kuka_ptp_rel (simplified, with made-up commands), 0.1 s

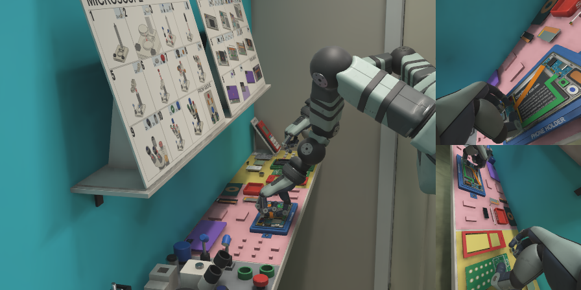R joints 140 71 37 114 42 -9 -82, 474 -300 86, 0 1 -100, 81 58 0, 22, tips 14 16 90, 13 63 92, 5 37 62, -8 34 56. L joints 124 -9 45 110 61 10 33, 477 57 22, -2 13 -99, -97 -24 -1, 7, tips 14 -26 91, 15 -54 92, 5 -36 62, -8 -34 56. Torso joints 669. Base. Camera 210 1266 591, 31 -91 -28, -95 -31 -5

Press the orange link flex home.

R: GRIP(21.4)
L: PTP_REL {A1 -0.04, A2 0.58, A3 -0.37, A4 0.51, A5 -1.19, A6 1.16, A7 -1.87}
